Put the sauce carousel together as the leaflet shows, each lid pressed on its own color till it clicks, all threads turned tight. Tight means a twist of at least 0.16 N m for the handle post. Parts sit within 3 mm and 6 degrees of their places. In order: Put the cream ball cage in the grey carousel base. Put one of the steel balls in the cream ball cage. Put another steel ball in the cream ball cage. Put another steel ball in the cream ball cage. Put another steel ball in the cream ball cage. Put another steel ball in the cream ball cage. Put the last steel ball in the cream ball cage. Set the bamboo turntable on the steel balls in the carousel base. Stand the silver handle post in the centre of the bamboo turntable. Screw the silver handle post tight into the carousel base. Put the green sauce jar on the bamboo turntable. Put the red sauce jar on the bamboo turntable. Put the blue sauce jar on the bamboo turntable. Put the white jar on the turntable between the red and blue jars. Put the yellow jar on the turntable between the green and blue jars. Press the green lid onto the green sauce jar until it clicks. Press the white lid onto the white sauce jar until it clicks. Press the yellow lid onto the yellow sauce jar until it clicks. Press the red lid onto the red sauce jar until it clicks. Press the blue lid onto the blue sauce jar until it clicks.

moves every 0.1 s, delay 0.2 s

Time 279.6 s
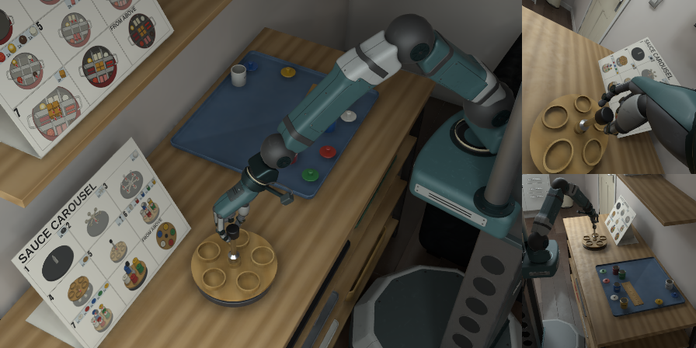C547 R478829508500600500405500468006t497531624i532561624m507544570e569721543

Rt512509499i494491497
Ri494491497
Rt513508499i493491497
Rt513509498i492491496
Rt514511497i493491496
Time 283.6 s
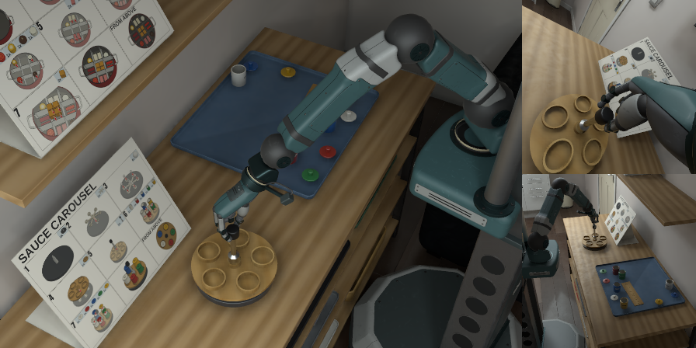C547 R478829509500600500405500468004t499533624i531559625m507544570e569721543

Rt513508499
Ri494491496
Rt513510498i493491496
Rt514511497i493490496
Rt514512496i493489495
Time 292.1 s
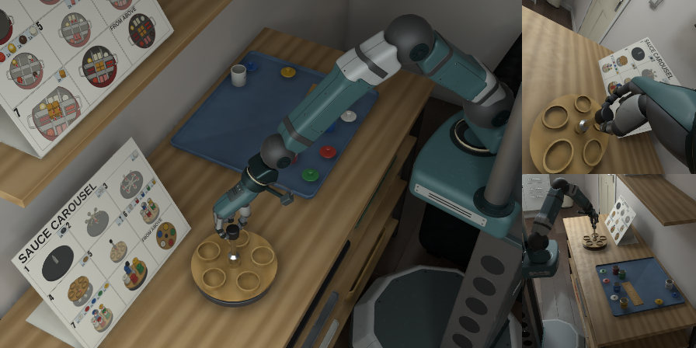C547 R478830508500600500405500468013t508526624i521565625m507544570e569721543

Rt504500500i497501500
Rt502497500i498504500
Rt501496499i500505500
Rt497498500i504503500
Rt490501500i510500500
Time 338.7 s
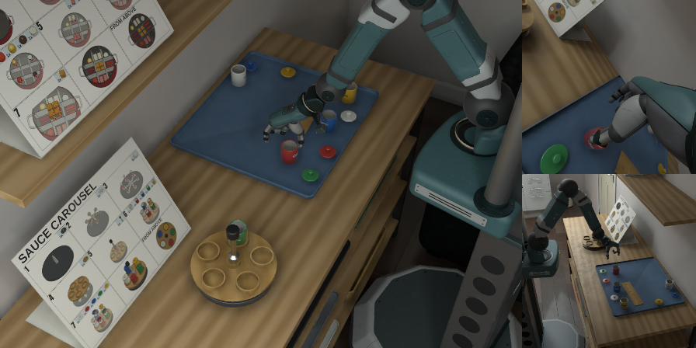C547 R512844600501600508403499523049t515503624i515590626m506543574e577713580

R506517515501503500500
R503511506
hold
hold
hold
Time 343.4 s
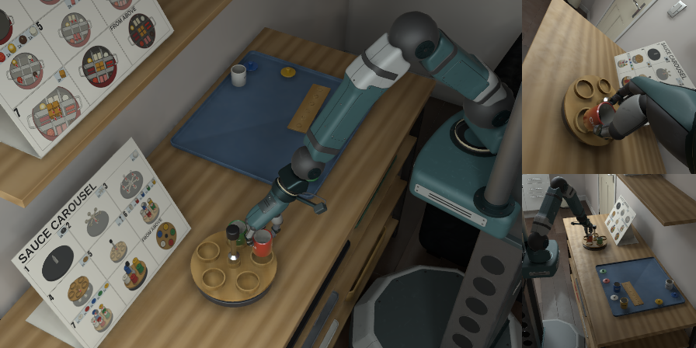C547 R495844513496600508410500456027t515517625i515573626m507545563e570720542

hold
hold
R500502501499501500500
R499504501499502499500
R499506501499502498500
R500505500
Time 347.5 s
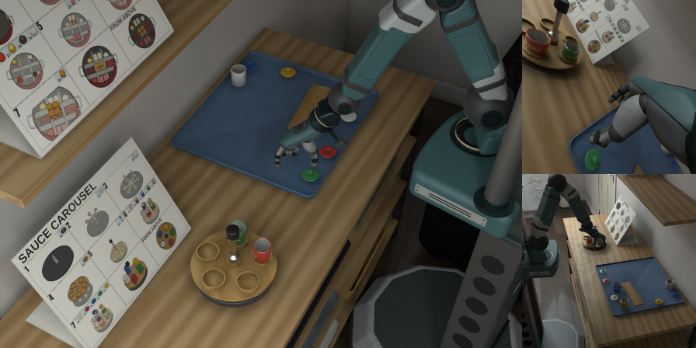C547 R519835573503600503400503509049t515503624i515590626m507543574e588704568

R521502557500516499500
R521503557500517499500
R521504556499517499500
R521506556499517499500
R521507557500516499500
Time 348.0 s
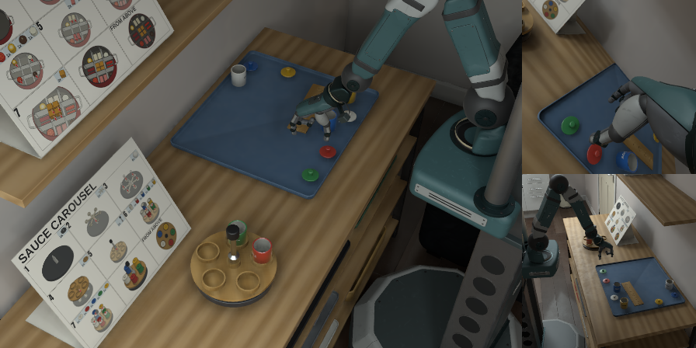C547 R530836601505600499408505538049t515503624i515590626m507543574e592704578

R522509556500516500500
R522511555500516500500
R521514554500515500500
R519517549500513500500
R517521541500511500500
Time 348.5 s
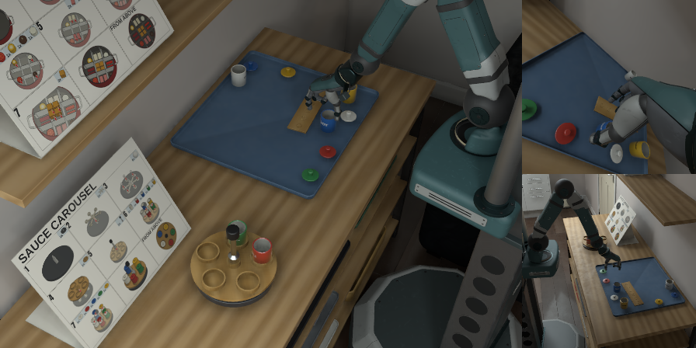C547 R540841628505600496423506563049t515503624i515590626m507543574e592708591

R511522527500507500500
R506520513
R503512505
R501504502
hold
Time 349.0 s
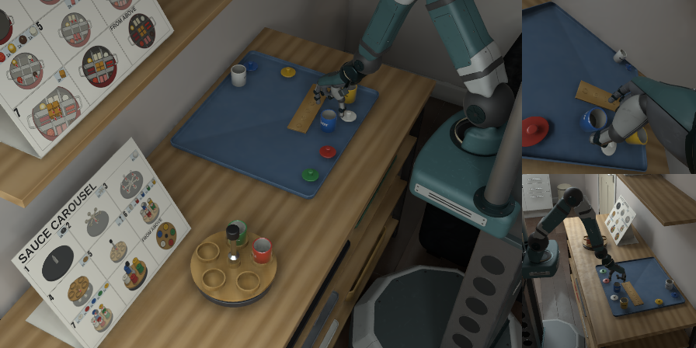C547 R545851640505600495430507571049t515503624i515590626m507543574e588715601

hold
hold
R500507500t500505500i500497500
R500515500
R500518500i500497500
R500516500t500504500i500497500
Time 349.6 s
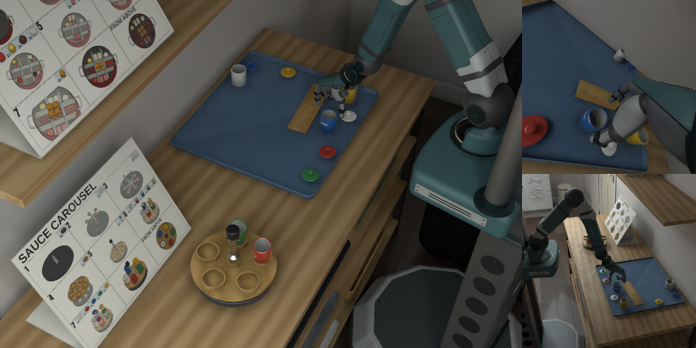C547 R545853640504600495430506571046t515505624i515589626m507543574e586717603

R500512500t500504500i500497500
R500507500i500497500
Rt500504500i500497500
R500501500i500497500
R500500500t500503500i500496500
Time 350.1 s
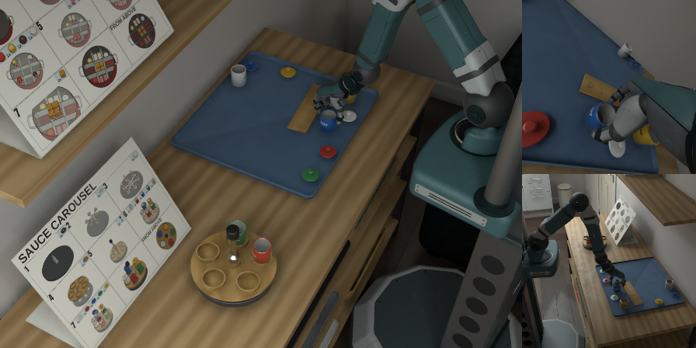C547 R544860640505600495430507571038t515511624i515584626m507543574e583721606

Rt500503500i500496500
Rt501503500i500496500
Rt501503500i500495500
Rt500504500i500495500
Rt500504500i500494500
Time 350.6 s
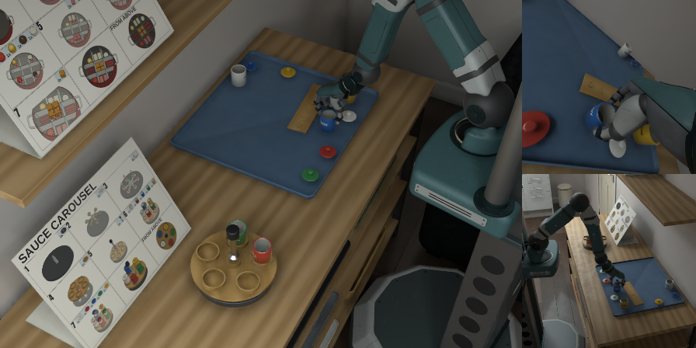C547 R544860640504600495430506571031t515515624i515579626m507543574e583721606

Rt500501500i500497500
Rt501505499i501494499m500500498
Rt501509499i501490498m500500497
Rt501511499i501490498m500500497
R500499500t501512498i501489498m500500497
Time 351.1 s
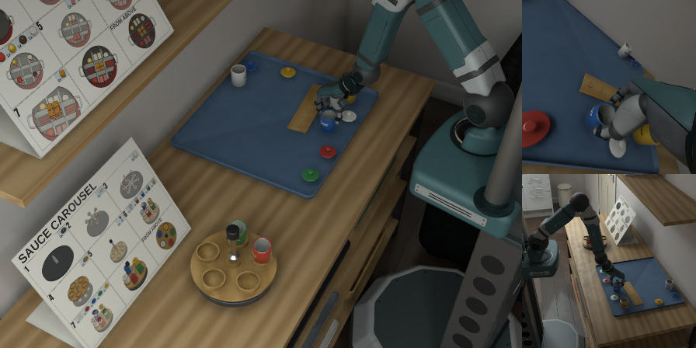C547 R544860640504600495430506571028t515516624i515575626m507544573e583721606

R500492499m500500497
R498482497500499500500m500500497
R493472489500497500500m500500497
R488465480500494500500
R483463472500492500500m500500497
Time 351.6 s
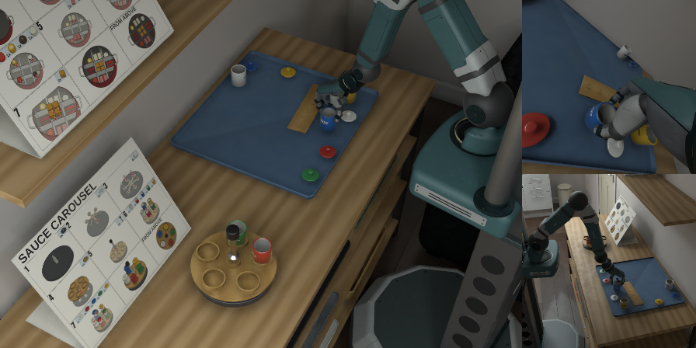C547 R544855639504600496429506570027t515517624i515574625m507544568e586716602

R480464466500490499500
R478466463500489499500m500500497
R476468461499489500500
R475471459499488500500
R474472458500488500500m500501499
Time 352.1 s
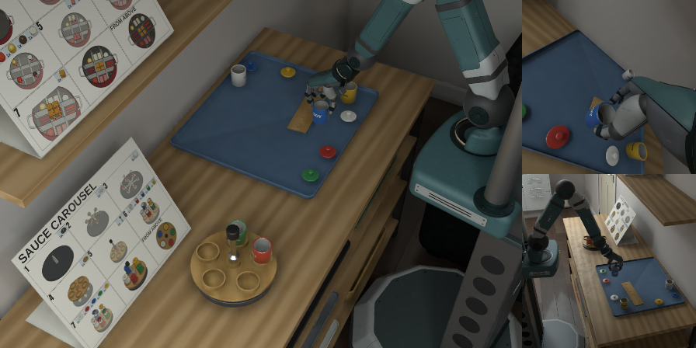C547 R535836623506600497418507557027t515517624i515574625m507544564e594704584

R474473457500488500500
R474474456499488500500
R473475454499488500500
R472477454500488500500
R473478454500487500500
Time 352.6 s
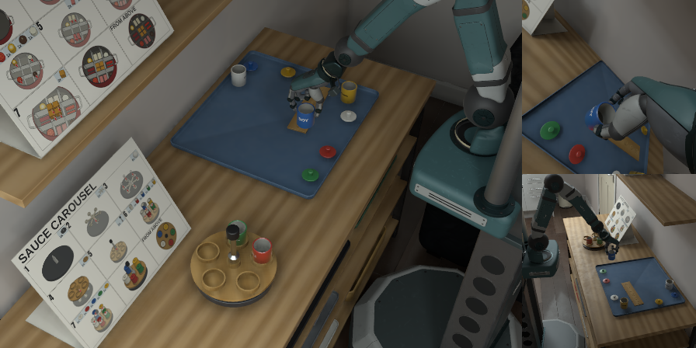C547 R522821602507600498408507538028t515517624i515574625m507545563e600700573

R473479453500488500500
R472480452499488501500
R472481452499489501500
R472483452499489500500
R473484452500489500500
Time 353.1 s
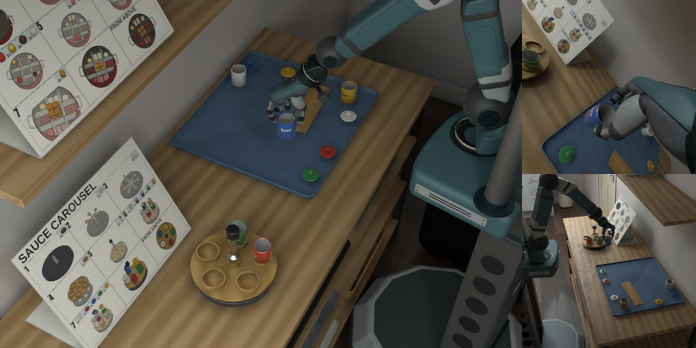C547 R508810578507600499401507516028t515517624i515574625m507545563e600699566

R473485451500489500500
R473487451499490500500
R473489451499490501500
R473491450499490501500
R474493450499491500500
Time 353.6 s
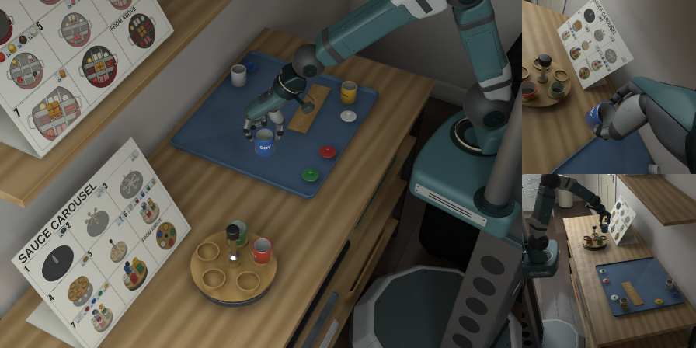C547 R494802554507600501400507496028t515517624i515574625m507545563e593702561

R474496450499492500500
R474499451500492501500
R474502451500492501500
R475508451500492501500
R476513452500493501500
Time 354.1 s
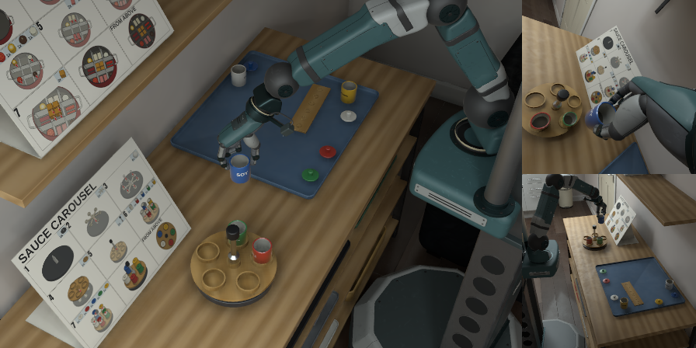C547 R480800529507600502402507480028t515517624i515574625m507545563e580709552

R478521454499494501500
R481528458499495500500
R485536464500495500500
R488542470500496501500
R493548478499497501500
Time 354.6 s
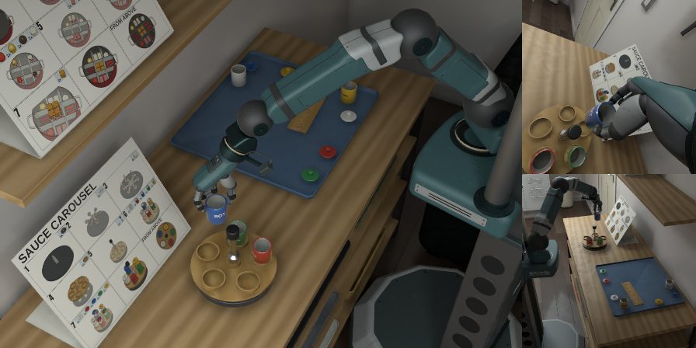C547 R468810505507600502405508468028t515517624i515574625m507545563e566724542

R497551485499498501500
R501549492
R503543497
R503534500
R502524500
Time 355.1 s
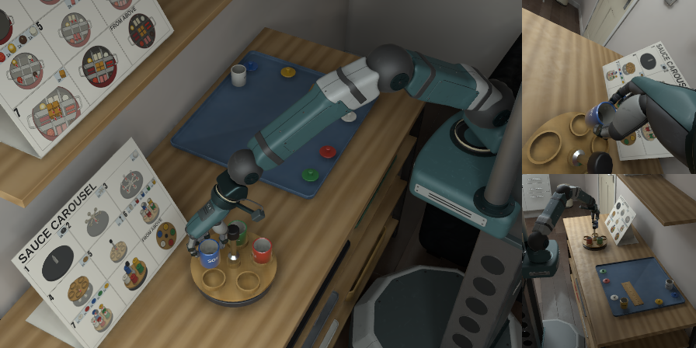C547 R465835496507600502407507464028t515517624i515574625m507545563e558737536

R501512500
hold
hold
hold
hold
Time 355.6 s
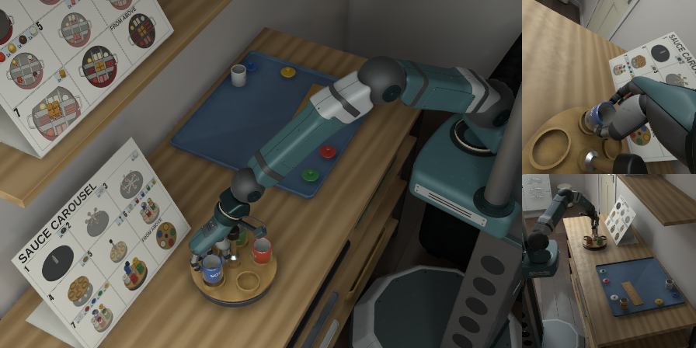C547 R466844496506600502407507464028t515517624i515574625m507545563e556740535

hold
R500499501
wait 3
R501501500
R501503500500499500500
R501505499
R501505499
R501505500500500500500
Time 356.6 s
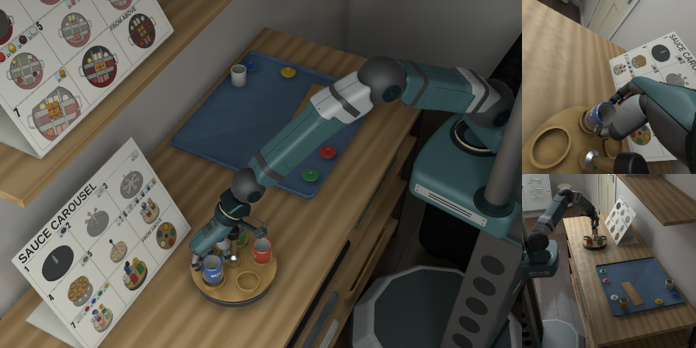C547 R466845496506600503407507464028t515517624i515574625m507545563e556741535

R501505501
R500506500
R500506500
R500505500
R500505500
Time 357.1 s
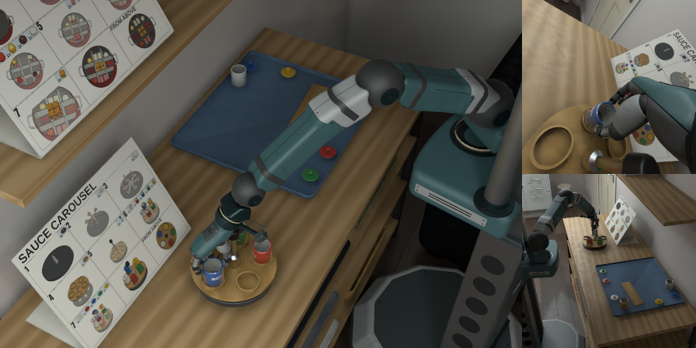C547 R466849496506600503407507464028t515517624i515574625m507545563e555743535

R500504500
hold
hold
hold
hold
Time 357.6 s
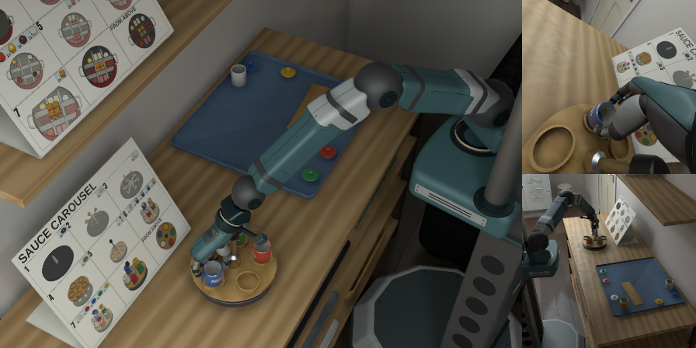C547 R466850496506600502407507464028t515517624i515574625m507545563e555744534

hold
R501501500
hold
hold
hold
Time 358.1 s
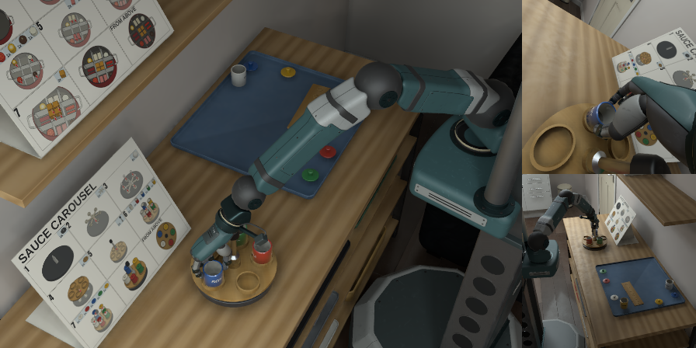C547 R466850496506600502407507464028t515517624i515574625m507545563e555744534

hold
R500500501t500508499i500492499
Rt500502500i500498500
R500499500t500499500i500501500
R500498500t500497500i500503500
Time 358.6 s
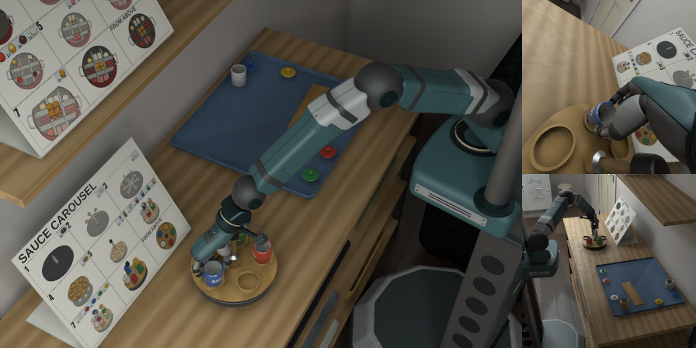C547 R466850496506600502407507464028t515517624i515575626m507545563e555744534

R499491500t500495500i500506500m500500501
R498480501t500485500i500516500m500499505
R496466504500501500500t500489500i500513500m500498507
R494457508500502500500i500507500m500499507
R493452517500503500500t500499500m500500506
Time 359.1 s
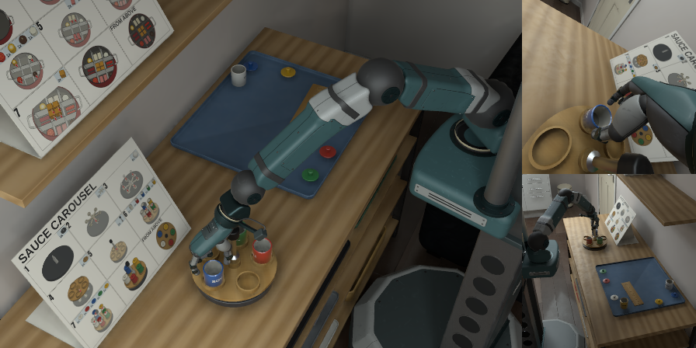C547 R466842496506600503407507464047t515504624i515589626m507543567e557739536

R494452526500504501500
R495456535500506501500
R495461541500507500500m500500501
R495466546500507500500
R494471549500508501500
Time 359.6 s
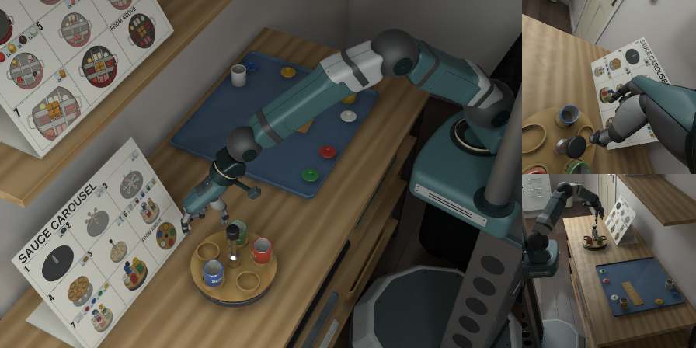C547 R462818511505600501404505472049t515503624i515590626m507543573e563727544

R494475552500509501500
R493478554500509501500
R492482555500509501500
R492485556500509501500
R493487557500509501500
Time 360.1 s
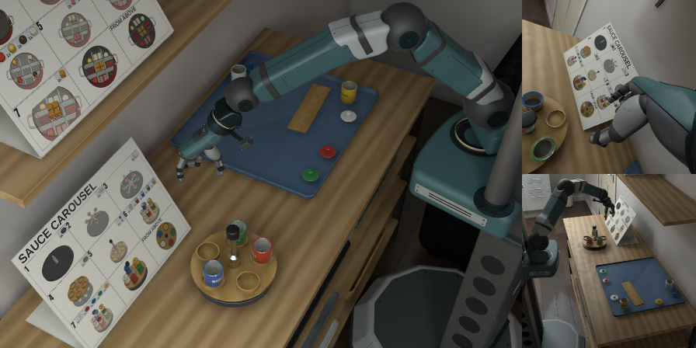C547 R459805538503600500401503488048t515503624i515590626m507543574e567720555

R494489557500509501500
R495491558500509501500
R496492558500509501500
R497494558500509501500
R499496559500509501500
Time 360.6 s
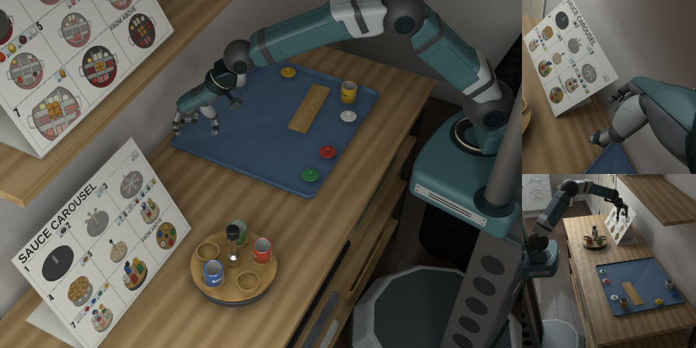C547 R456800567502600500400502505048t515503624i515590626m507543574e567719565

R501498559501509501500
R504500559501509501500
R506502559500509502500
R507502558500510502500
R510504558500509501500
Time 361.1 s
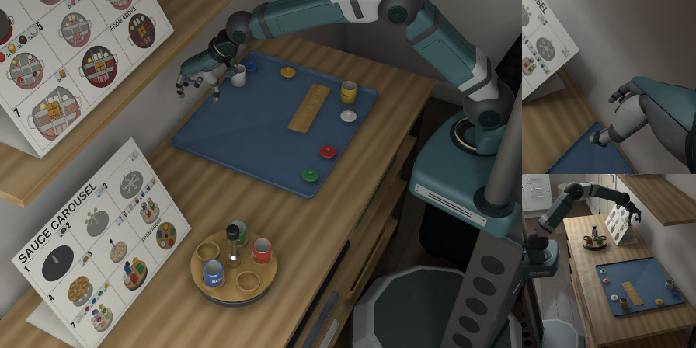C547 R456799598500600500403500523048t515503624i515590626m507543574e568720576

R512506557501509501500
R513507557501509501500
R514508556501509501500
R515511555501509501500
R516512555501509501500
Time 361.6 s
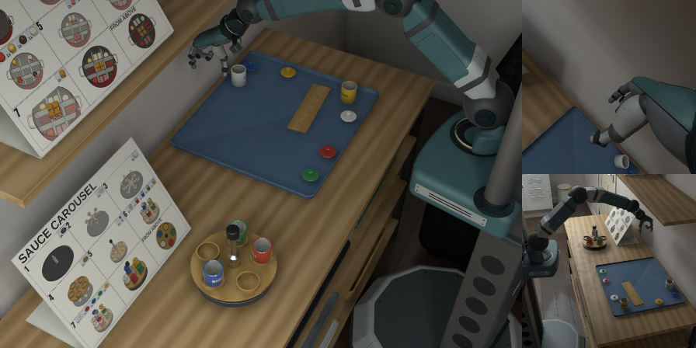C547 R462802627498600501408498539048t515503624i515590626m507543574e569723587

R516513555501509501500
R516516554501508501500
R516519553501508501500
R515521552501508501500
R514524551501508501500
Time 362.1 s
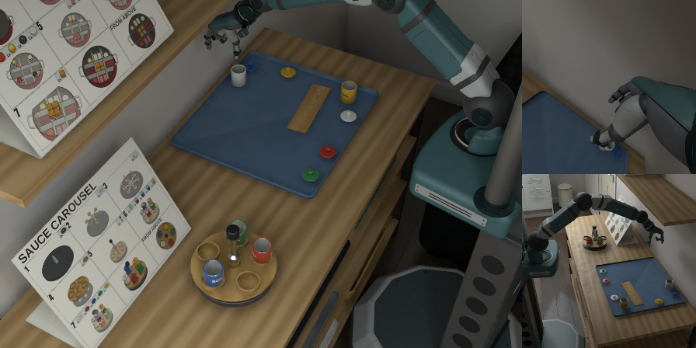C547 R470810655496600502415496553048t515503624i515590626m507543574e569729598

R513527550501507501500
R512531547501506501500
R510535544501506501500
R508540540501505501500
R506544534501504501500
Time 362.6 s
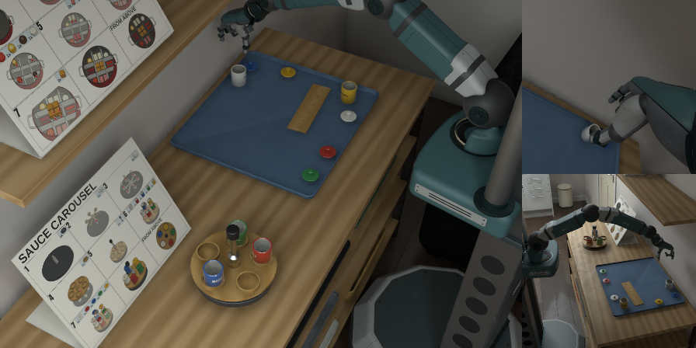C547 R476825681495600504423494563048t515503624i515590626m507543574e567744611

R504545525501503501500
R503543516
R502535508
R501525503
R501513501
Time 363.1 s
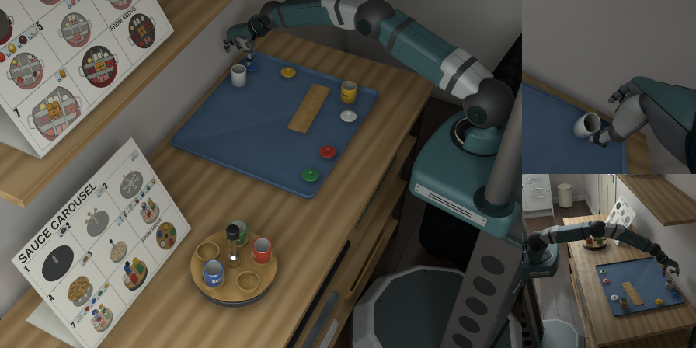C547 R478848692495600505426493567048t515503624i515590626m507543574e565764619

hold
hold
hold
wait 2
R499507500t500504500i500498500
R499514499
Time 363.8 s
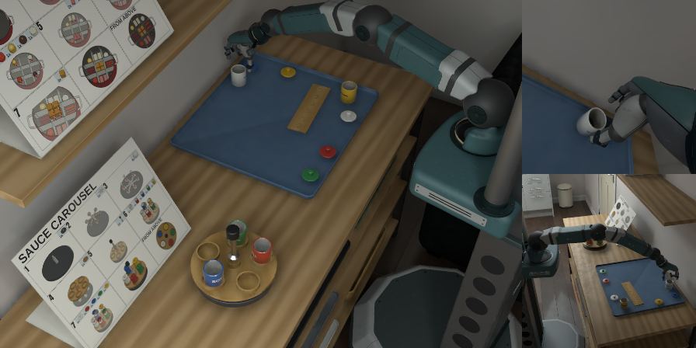C547 R478851693495600505426493567048t515503624i515590626m507543574e564766619

R500518499t500504500i500498500
R500515500t500504500i500497500
R500511500t500504500
R500508500t500504500i500497500
Rt500504500i500497500
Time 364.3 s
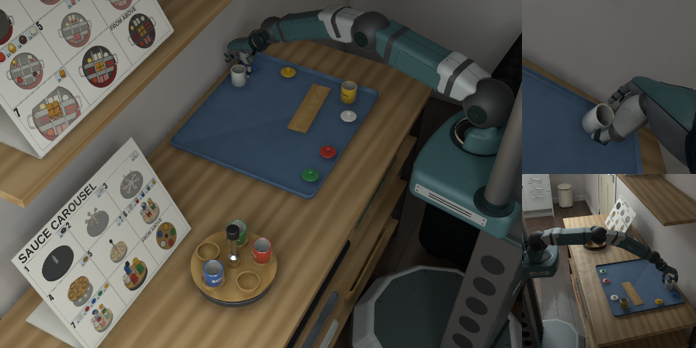C547 R477858693495600505426493567041t515509624i515586626m507543574e564772619

hold
Rt500503500i500497500
Rt500503500i500497500
Rt500503500i500497500
Rt500503500i500496500
Rt500503500i500495500
Rt500504500i500494500
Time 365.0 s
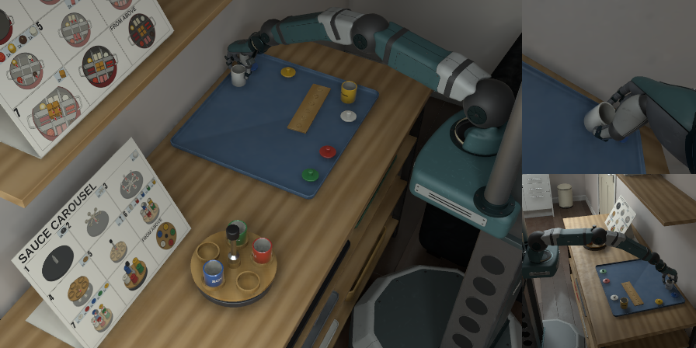C547 R477859693495600505426493567032t515515624i515580626m507543574e564772620

Rt500504500i500494500
Rt500500499i500498500
Rt501504499i501494499
Rt501508499i501491498m500500497
R501499499t501511499i501489498
R503493495m500500497
